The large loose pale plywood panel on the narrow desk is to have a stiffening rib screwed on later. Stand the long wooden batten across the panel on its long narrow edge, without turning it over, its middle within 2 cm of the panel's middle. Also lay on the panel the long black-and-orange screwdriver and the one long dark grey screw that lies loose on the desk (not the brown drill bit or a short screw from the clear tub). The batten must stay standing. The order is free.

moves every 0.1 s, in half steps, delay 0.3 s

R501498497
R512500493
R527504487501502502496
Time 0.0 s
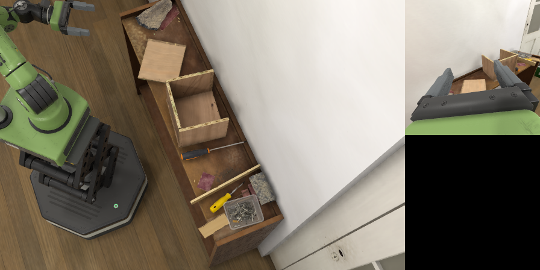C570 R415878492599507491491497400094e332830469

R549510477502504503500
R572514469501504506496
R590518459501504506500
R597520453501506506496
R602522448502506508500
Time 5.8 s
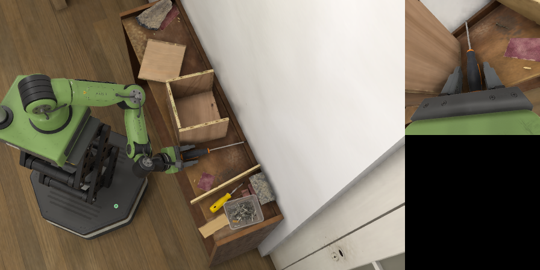C570 R507954395577551538522534409049e449904432

R500498500500500500460
R497498499500500500460
R497498499
hold
hold
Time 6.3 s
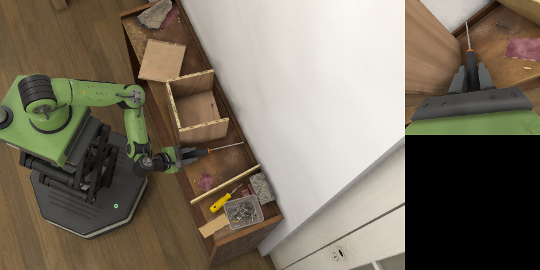C570 R507954395577551538522534409027e449904432

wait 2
Re504496491
Re507492484
Re508492482
Re509492479
Re508494477
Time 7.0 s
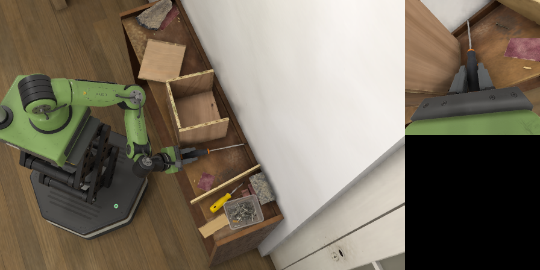C570 R507954395577551537522534409027e449903430

R499496498e508492477
R498482497e514480483
R497460495
R495434491496502497500
R497410486493504495500
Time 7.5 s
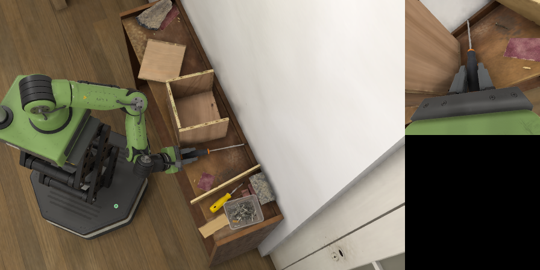C570 R506953395577551537522534409027e452900425

R498392485485510490500
R501380486480516484500
R500374496477522479500
R498376508476526477500
R491388537478526478500
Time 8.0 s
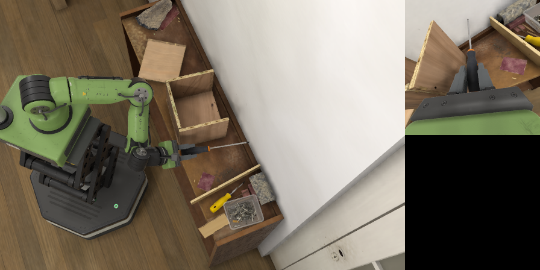C570 R506929392583549526516523404027e459878429

R485406563482524480500
R479436582488522486500
R474466592494518494500e413420619
R469488602497512499500e392462635
R463498610500508504500e382478621
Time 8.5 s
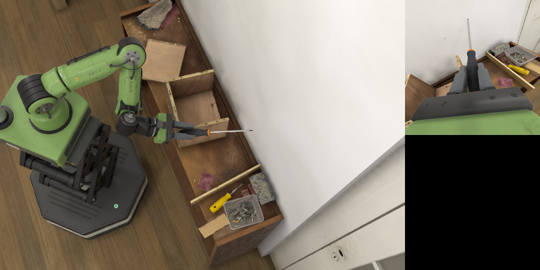C570 R504903404594535498496504400027e450847452

R457502616501506506500e390462586
R455500612502504508500e396444556
R451504610506498510500e401446537
R447508610509494511500e409450525
R443514607509490511500
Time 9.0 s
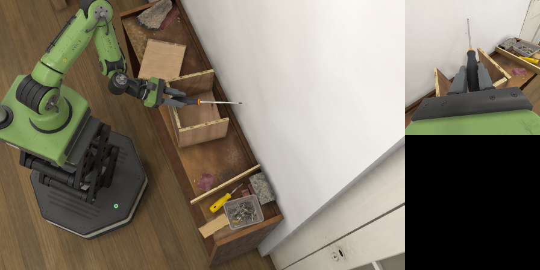C570 R494901433592538491488504401027e421836478

R443524607510488513500
R443540603513484516500
R445556595514482517500
R450574583515482519500
R454588574518482520500
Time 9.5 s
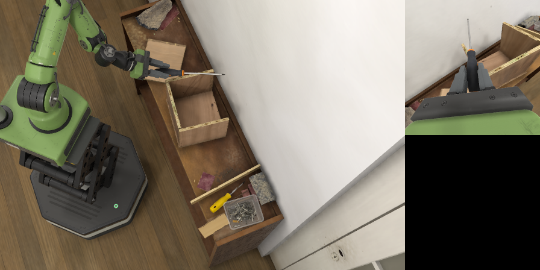C570 R478908463587550503497512401027e400827483

R460596559519484517500
R468594545518488515500
R476584531514490513500
R484570520510492510500
R490554510508496507500
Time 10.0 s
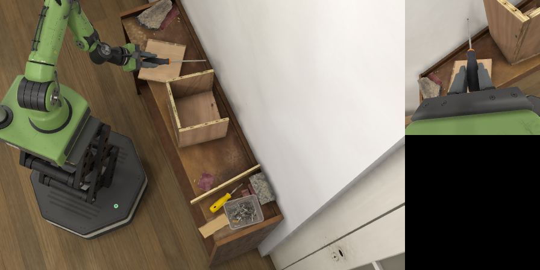C570 R466932482576561524508527404027e398842490

R494542506505498504500
R497536502
R499532498
R499522498
R501512497
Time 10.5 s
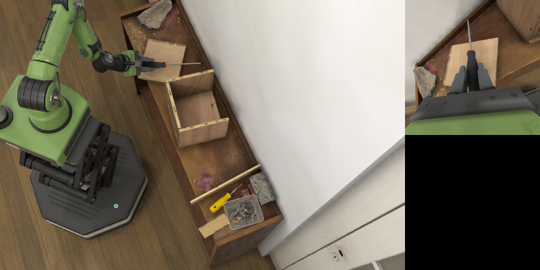C570 R464947486571564530510533406027e398857493

R501504497
R501500497
hold
hold
hold
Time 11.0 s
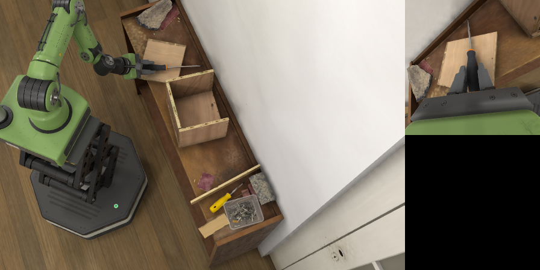C570 R464951486571564530510533406027e398862493

hold
R501498497
hold
hold
R501498497500500500519
hold
hold
R501498497
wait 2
R501494497
R501476497
R504454495
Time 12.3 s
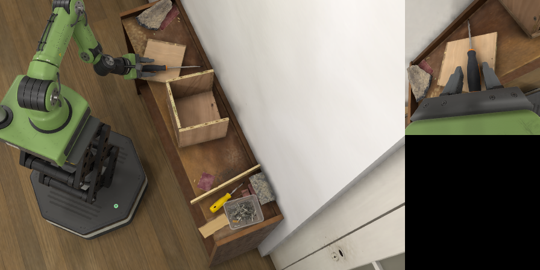C570 R464951485571564530510533406046e398862493

R514430488496502497500
R528412480492502493497
R546402468485504490500
R563400456483506489500
R571404447483506489500
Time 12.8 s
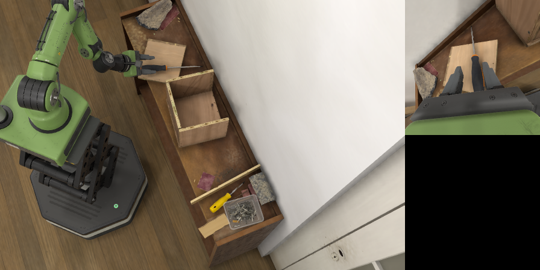C570 R466939484572563529510531406046e401846490

R574412443483504491500
R577422437484504493500
R582430429486504492500
R585442423489504492497
R585454418490502494500
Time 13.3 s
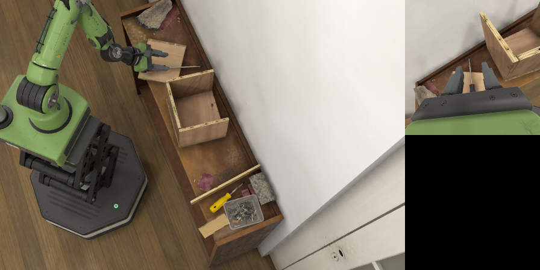C570 R484914471579559516508515401043e414820473

R584468412489500497500
R583480406492500498496
R579488403495498498500
R575496404495498498500
R564502409496496497500
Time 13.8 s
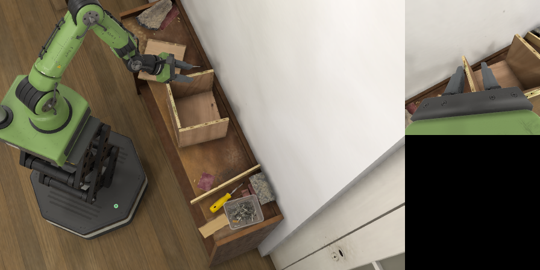C570 R507902449582556507506504400039e430812452

R556508416497494499500e550534449
R552514416500494500500e549562489
R546518415500492500497e554586507
R545522416497490499500e558598489
R542530406497488499500e560604455
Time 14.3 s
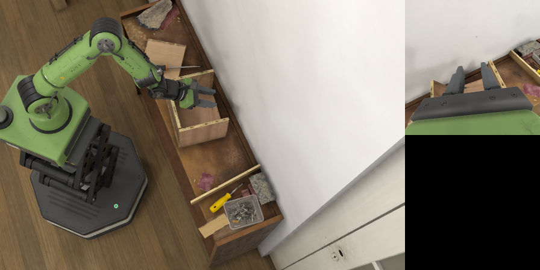C570 R526903425583556507509500400039e444821438

R535542398500486500500e558608422
R527552396502484499500e547606399
R516560397503482501500e532600377
R504564400501480502500e517594365
R491566402500478500500e495594363
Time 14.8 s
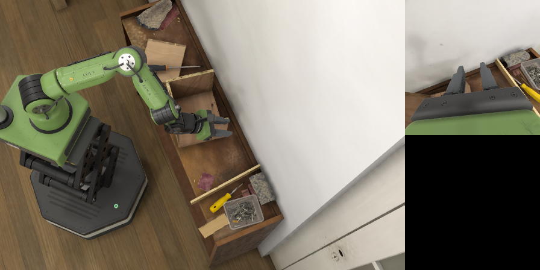C570 R538912399581556515519499402036e459848424

R479564409502478499497e478590366
R470560418502480499500e461576373
R468552433502482499497e453560387
R471540452502486499500
R477526467501490497500
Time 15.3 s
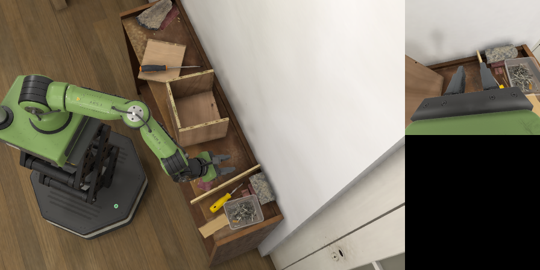C570 R537930373576558531538500408036e456872388

R486512478501494497500
R494504490
hold
hold
hold
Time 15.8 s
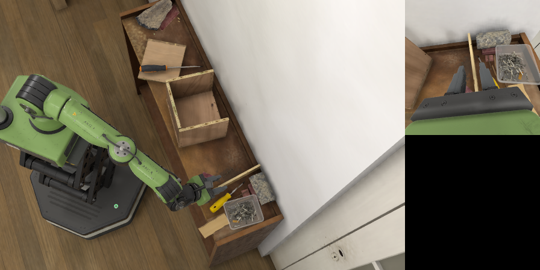C570 R531938362572557539548500412033e447879371

hold
hold
R497496504
hold
R497496504
hold
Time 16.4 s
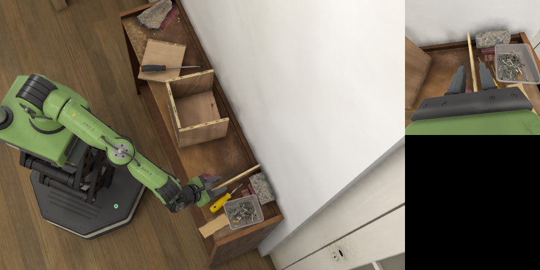C570 R531938362572557539547500412033e447879371

hold
R506512506
R511528512
R513536511e494530501
R512536509e494532506
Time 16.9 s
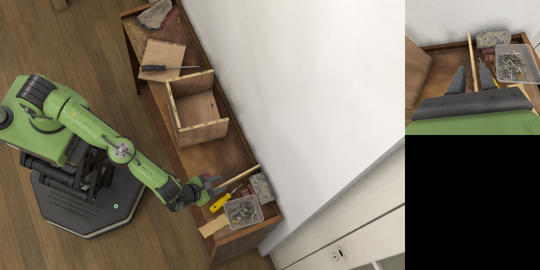C570 R532939363572557539547500412033e447880371

R509532509e496530509
R507526505
R502514503
hold
hold
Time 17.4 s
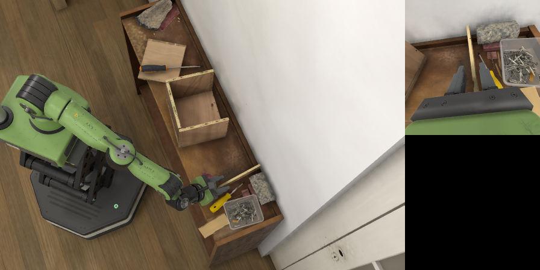C570 R535949365572557539548500412033e446887372

R500496500500500500467
hold
R498498501
hold
hold
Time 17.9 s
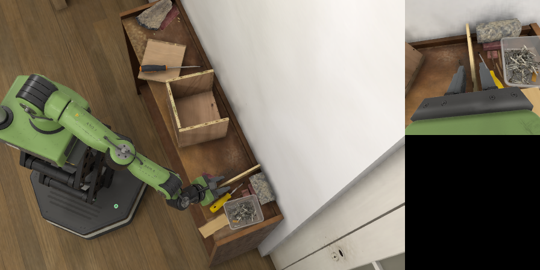C570 R535949365572557539548500412033e446888372

hold
hold
hold
hold
hold
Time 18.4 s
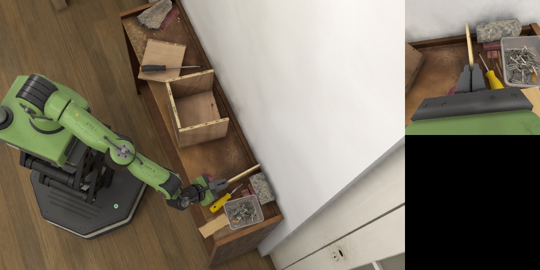C570 R535949365572557539547500412008e446888372

R495480498e510488510
R492458498500502500500e529472532
R490432499498510501500
R488414502497518504500
R486414517496524505500
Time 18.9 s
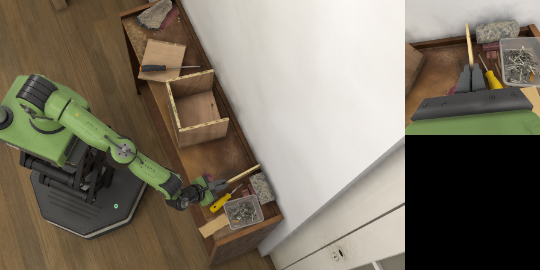C570 R535946364573557538547500412008e448885376

R485424527494530506500
R484430534494534506500
R478426551496536505500
R474420572495534503500e507438649
R469422588497530502500e491410649
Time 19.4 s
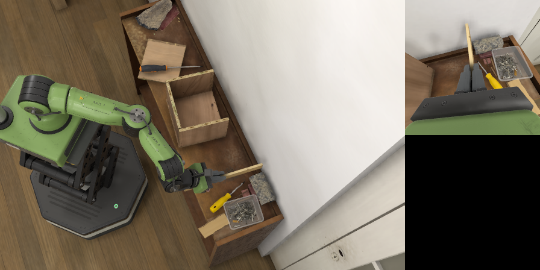C570 R531926368578561517523497403008e460873404

R464434596499522503500e471402637
R461442599499516503500e457422629
R461448602501514502500
R461456606502510499500
R457462608501506497500
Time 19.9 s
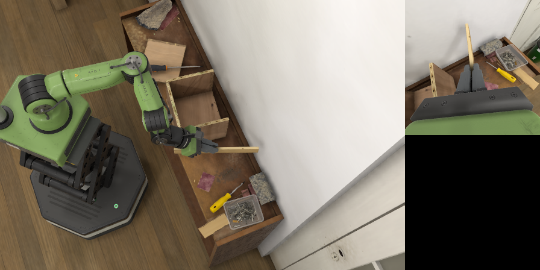C570 R523907391578562496499495400008e456852441

R454470610501504497500e419496609
R452478611e408508606
R452486611502500499500e404516595
R450490612503498498500e398522584
R449496611503496496500
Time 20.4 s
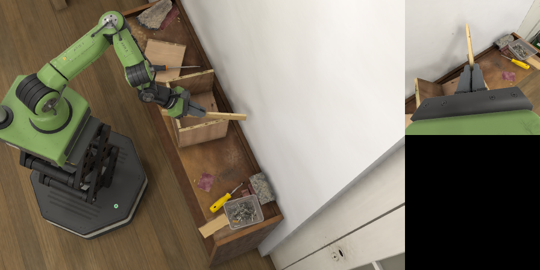C570 R511899421579561492493496400008e435849472

R448504609503496496500
R448510609502494499500
R450518608502492499500e392556540
R451530605502492499500e396568530
R451540601502492499500e400570517
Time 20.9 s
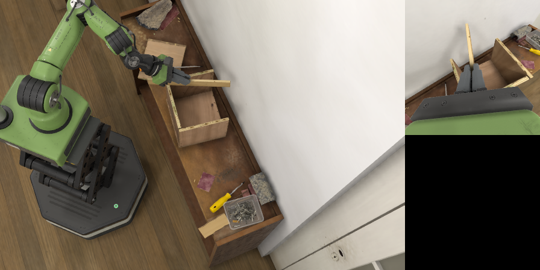C570 R497899451580560496496498400008e406857491

R452552595503492501500e408572508
R453566588502494503500e418576497
R455576580500494504500e428570490
R456580570500494504500e432542490
R460586559e442518491
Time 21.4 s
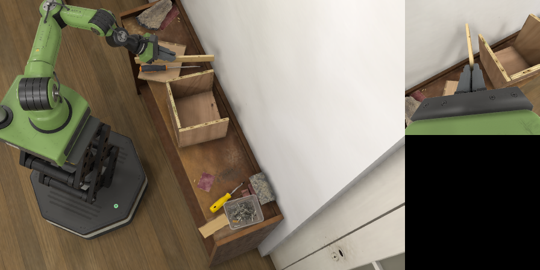C570 R484912479580560502503499400008e380876494

R465586552502496503500e457512492
R473576538e476512493
R481564524501498502500e487516493
R489552513e495514496
R494542506e502508499
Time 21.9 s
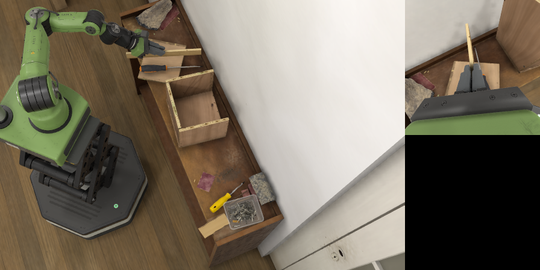C570 R474935494578562505507500400008e367883492

R498534501e503510498
R499530498e506508499
R501520497e507500501
R502510499e506494503
Re504494503
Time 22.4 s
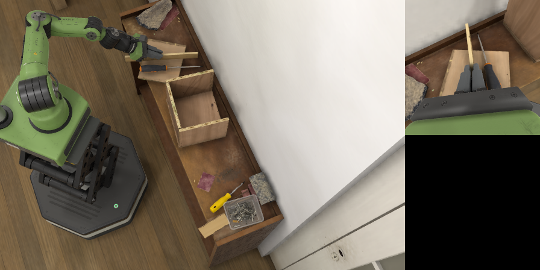C570 R472947497578563505507500400008e367886491

hold
hold
R499498498
R499498498500500500519
hold
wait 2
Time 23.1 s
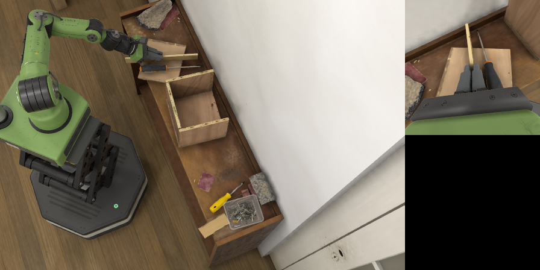C570 R472949497578563506507500400008e367886491

hold
hold
R501496497
R503482496
R504462495
R512438489
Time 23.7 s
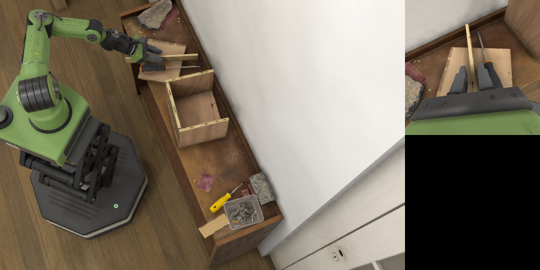C570 R472949497578563505507500400027e367885491

R522420478
R541412463500502500500e537438514
R559412449500504500500e557438512
R568418437500504500500
R570426429499504498500
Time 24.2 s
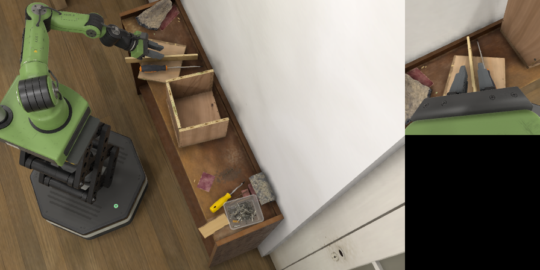C570 R475934494578563506507500400027e371873494

R570434424
R572440419501502497500
R571448415501502497500e598460478
R571458410
R569466407499502498500
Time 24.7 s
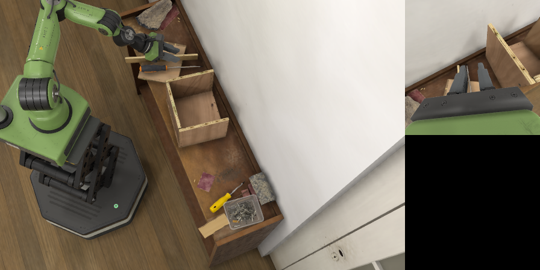C570 R494914476579562503504499400027e394856494

R567472403
R565480400e601482444
R562486397501500497500
R559492396501498497500
R556496395
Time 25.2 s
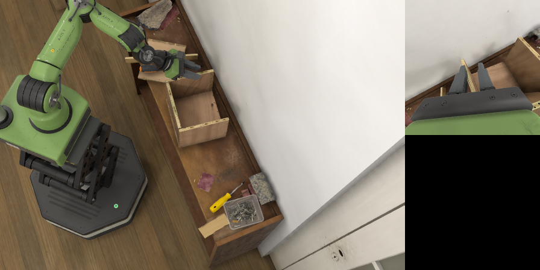C570 R513905451579561501503499400027e422848482

R554502395499496498500
R550510392499494498500
R545520392501492497500e572524396
R540530395502490499500e564532389
R534546401500488500500e555540385
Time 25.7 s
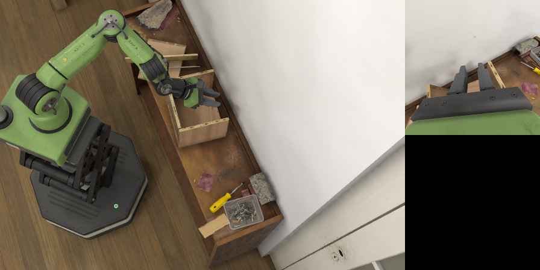C570 R529905423580560503505498400027e446847458

R526560408500486500500e547552382
R517576420503482501500
R510586428503480501500
R502590437500480500500e507584398
R492590449500482500500e493584410
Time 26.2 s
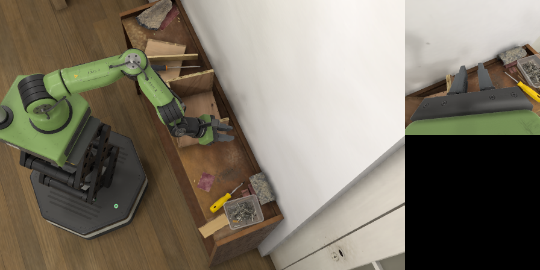C570 R540917396579560512516498401027e460859427

R487582464503484501500e490566421
R487566473502486499500
R491546480500490500500
R493530488500494500500
R495514496
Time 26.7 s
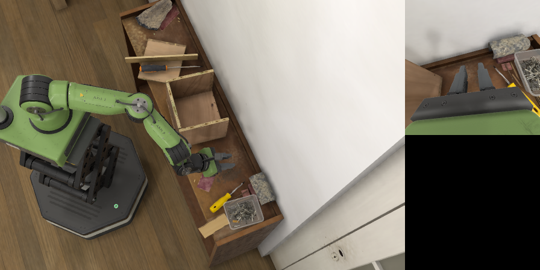C570 R540940381576560526532500405027e459877402

hold
hold
R501510502
R504524503
R505532502500502500500
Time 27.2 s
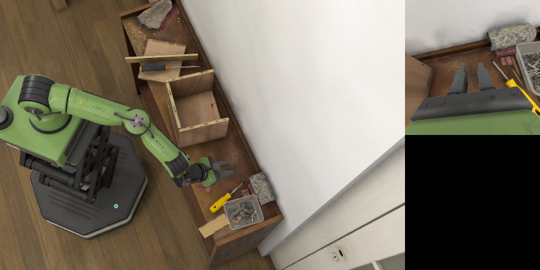C570 R539946379575560529536500407027e458881398

R505532502
R503528501
R501522502
R500514500
R500508500
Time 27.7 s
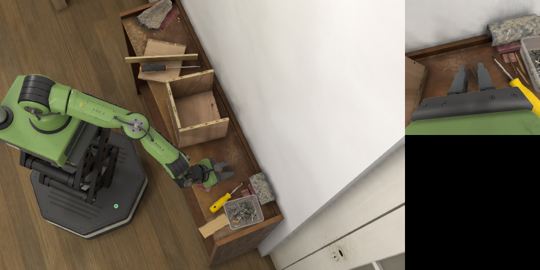C570 R540954379575560528535500406027e456886395

R498504501
R497502502
R498502501
hold
hold
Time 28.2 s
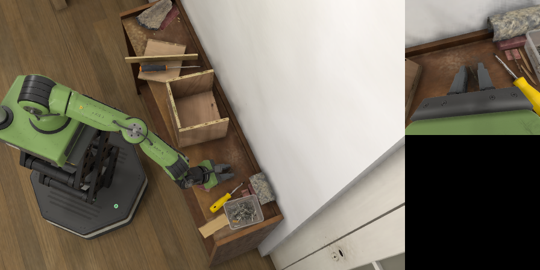C570 R541957379575560528535500406027e455888394

R498502501500500500473
hold
hold
hold
hold
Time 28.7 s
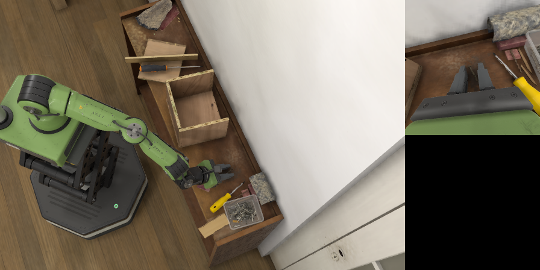C570 R540957379576559528535500406019e455888393

hold
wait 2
R499484503
R499462503
R500430509500502500500
R502408520500506500500
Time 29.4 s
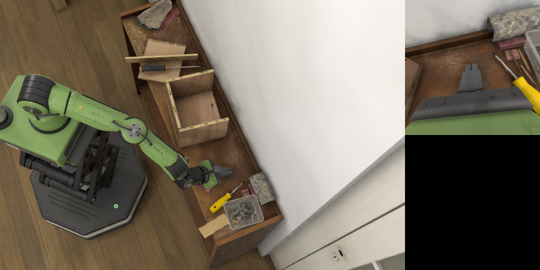C570 R540956379575560528535500406002e455888394

R506396536500510500500
R508394551498514501500
R504396564498518501500
R498400574500520500500
R490410581500520500500
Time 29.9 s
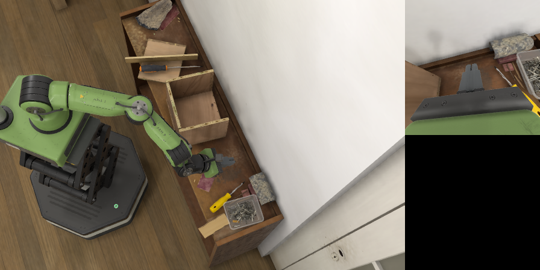C570 R542933386577560522528500404002e461871412

R482418588500518500500
R476430593499518498500
R469442600500518500500
R462456604498516501500
R455468608498516501500e419488618
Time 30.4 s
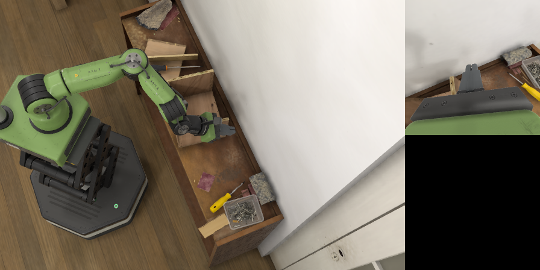C570 R539911409580559508510499401002e455854445

R449480606500514500500
R445490606500514500500
R444498605500512500500
R441504604501510502500
R437514601501510502500e402526563
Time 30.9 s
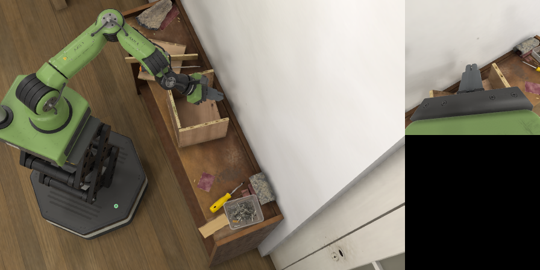C570 R526904438580560497497499400002e432850475

R435522598498510501500
R435528593498508501500
R434536591500506500500
R432544588500506500500
R433548585500506500500
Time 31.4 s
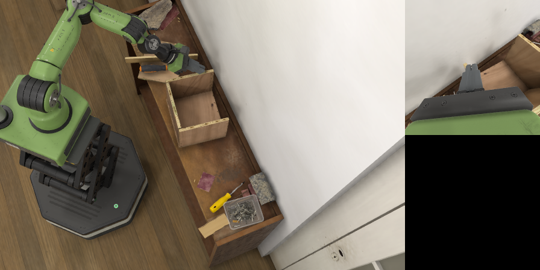C570 R509909465579561490488499401002e406856491

R431554582e427544513
R431558577500504500500e436544508
R433562574e441542501
R434566571502502499500e454542500
R437568564502502499500e461540496
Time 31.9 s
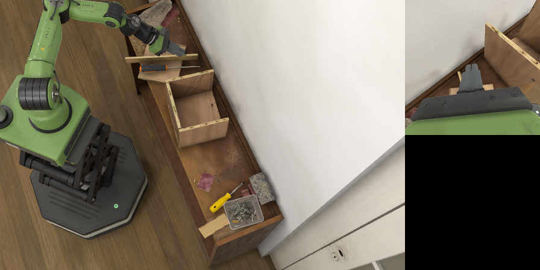C570 R490923489578560486483499401002e384866495

R445568553e471540493
R458562539e485538494
R472554527503500501500e494534494
R481548515
R490540508
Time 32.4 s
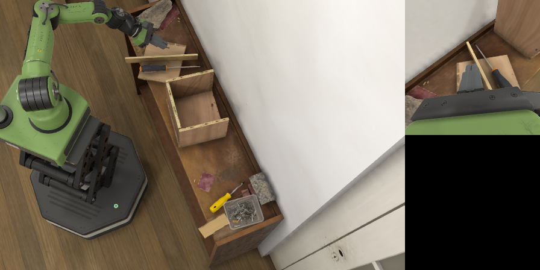C570 R475941505579560485481499402002e375877494

R497534502500500500500
R499530498
R501520497
R501510497
hold
